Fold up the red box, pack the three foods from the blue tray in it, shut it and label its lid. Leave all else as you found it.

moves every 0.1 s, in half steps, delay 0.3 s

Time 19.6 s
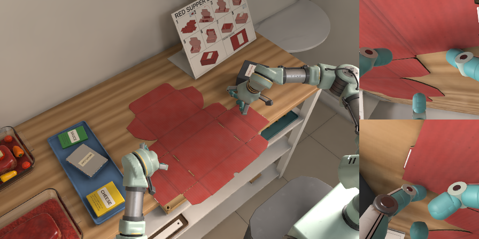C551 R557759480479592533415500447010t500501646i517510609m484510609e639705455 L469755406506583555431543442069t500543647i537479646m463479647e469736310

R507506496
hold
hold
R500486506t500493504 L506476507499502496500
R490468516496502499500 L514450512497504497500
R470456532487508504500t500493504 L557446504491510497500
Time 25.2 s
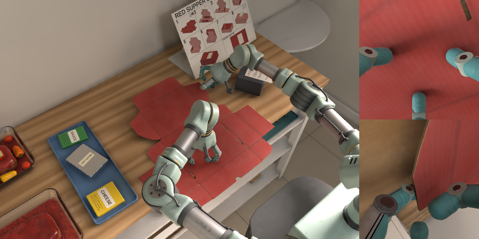C551 R518753498430571497429430498010t500499647i517510609m484510609e608718449 L515759416500600500421501439069t500543647i537479646m464479647e483713354

R555394433496466520500 Li501497502m494497501
R563404425496474514500t500504498 Li501496502
R568418415498482507500 Lm494497502
R574432407499488502500t500505497 Lt500502500
R578448399498490501500 Lm493497502
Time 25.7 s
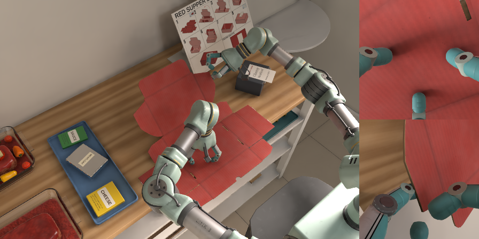C551 R525729488423559477444419483010t500498648i517510609m484510609e617711452 L515759416501600500421500439069t500543647i537479646m464479646e483713354

R581464394500490500500
R551482433 Li502496502
R494500502500498500500
R439522568498504499500t500501499
R410544604498508499500 Li503495502
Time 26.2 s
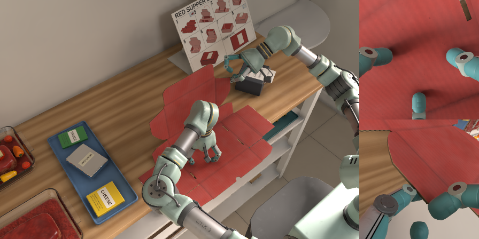C551 R541717469423557470447418479010t500501646i517510609m484510609e639713455 L515759416501600500421501439069t500543647i537479647m464479646e483713354

R405568608501512496500t500499500 L496508495
R411588602504520493500t500498501 L494476493499498502500i503495502m493496502
R432582579505522490500 L474458475499488502500
R460554548t500498501 L444454446499474502500t500499500i502498501
Rt500499501 L413464413500460500500i499503499m503502499
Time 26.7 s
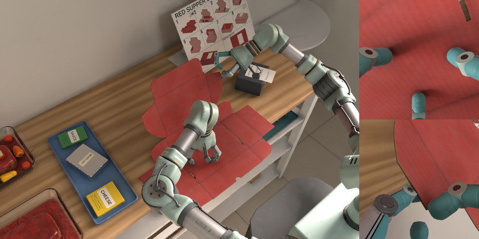C551 R531722480423557471446418481011t500503645i517510609m484510609e627711455 L515758415501600500421501439070t500544647i537479647m464478647e483713354

L393480394500452500500i498504498m505503498
L383492389500448500500m505503498
L380496392500446500500
L392508403498452501500
L413524420498460501500
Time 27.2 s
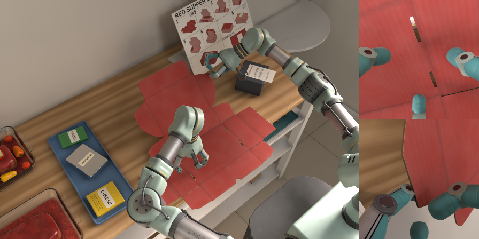C551 R522733491423561480441421485009t500500647i517510609m484510609e615710452 L501752402500600500436500423072t500543647i537478647m461477647e475709342

L443540444498474501500
L470550469
R516480483499496502500 L490546486
R537448456498486507500 L499530496
R560424428497482509500t500501500
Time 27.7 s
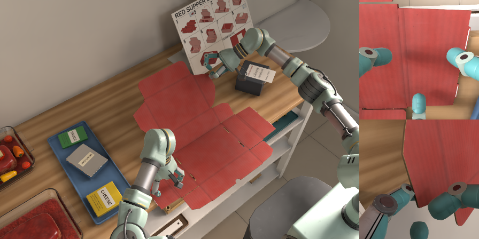C551 R522733491423561480441421485009t500500647i517510609m484510609e615710452 L482755386500600499461500408070t500543647i537479647m462478646e466712320

R574418407498482507500 L501522498498500501500
R584432396499486502500 Lm500500501
R589448388498488501500e611520508
R592468383498488501500e607530501 Li499499502
R593488380498488501500e609532494
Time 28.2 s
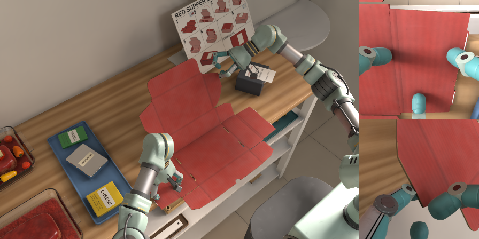C551 R531722480423557473446418481009t500500647i517510609m484510609e626711454 L481759385500600500463500407070t500543646i538479646m463478646e466715318

R593510380500488500500e609534488 Lt500499501m499500502
R592532381500488500500e605542481 Lm499501502
R587554386499488498500e603546475
R580572392499488498500t500499500 Lt500499500
R573592403499488498500
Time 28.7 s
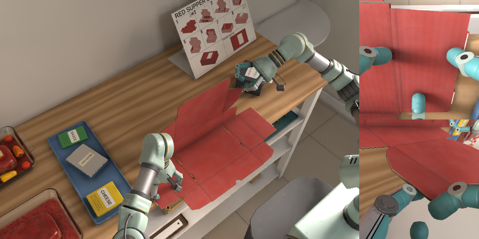C551 R550718456425557467448418477010t500501647i517510609m484510609e651716454 L481759385500600501462501407070t500543647i538479646m463478646e466715318

R564606414
R549594433498492501500
R529560458t500498501 Li498498502m498501501
Rt500497501
hold
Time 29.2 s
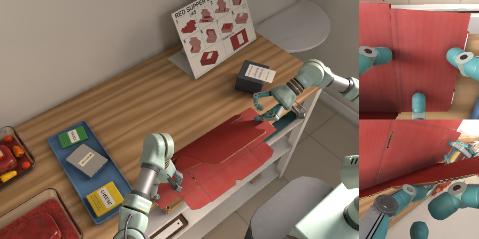C551 R566735436427557463449418473010t500502646i517510609m484510609e672725448 L481759385500600501462501407070t500543647i538479646m463478647e466715318

Rt500496502
R498500499 Li499497502
Li499497501m498501500
Rt500496503
Rt500495503
Lt500499500i499497501
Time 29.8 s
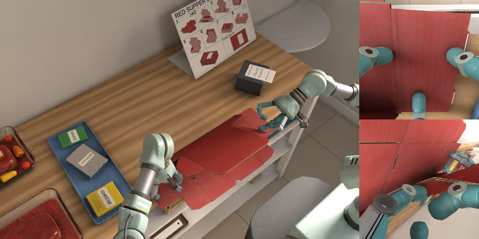C551 R569740433428557461450418473010t500501646i517510609m484510609e678728445 L481759385501600501462501407070t500543647i537479647m463478647e466715317

hold
Li499497501
hold
Li499496501
Rt500495502 Lt500499500m499501501
hold
Li499496502
hold
Lm499502501
hold
Rt500497502
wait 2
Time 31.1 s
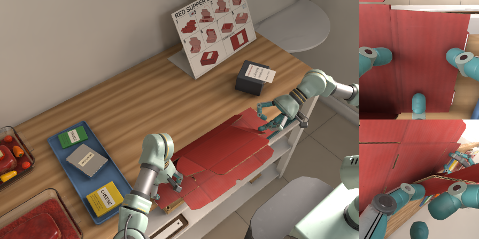C551 R569740433428557461450418473010t500499647i517510609m484510609e677728445 L481759385500600501462501407070t500543646i537479646m463478646e466715317

Rt500497502 Li500496501
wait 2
Rt500497502 Li500495502
hold
Rt500498502
hold
Lm499502502
Rt500497501 Lt500500501
hold
Lm499502501
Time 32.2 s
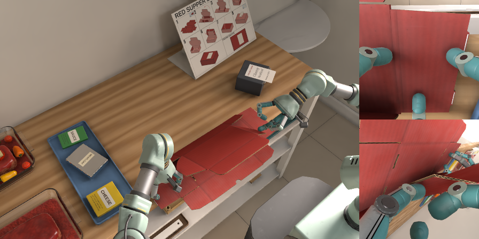C551 R569740433428557461450418473009t500500648i517510609m484510609e677728445 L481759385501600501462501407070t500543646i537479647m463478646e466715317

hold
hold
Rt500498501 Li501494501
Lm499503500
hold
hold
Rt500498500 Lt500500499i501494501
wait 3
